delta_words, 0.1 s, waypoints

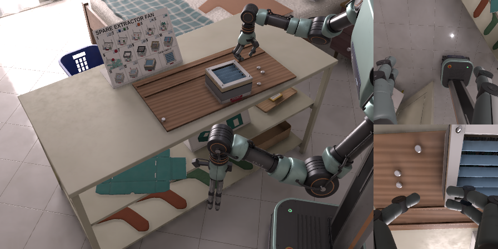R 264 1063 1495, 0 100 0, -86 0 -50, 40, tips 0 -34 134, 12 24 131, -12 23 131. L 82 1021 708, 0 100 0, 20 0 98, 126, tips 0 75 145, 12 -74 147, -12 -74 147. Base. Camera 1214, -1 71 70, 100 2 0

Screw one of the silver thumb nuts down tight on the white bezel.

R right 12 down 2 away 12 ccw 1 close 7t500506496i500498500m500498500 L right 1 tipaway 0 B500500500
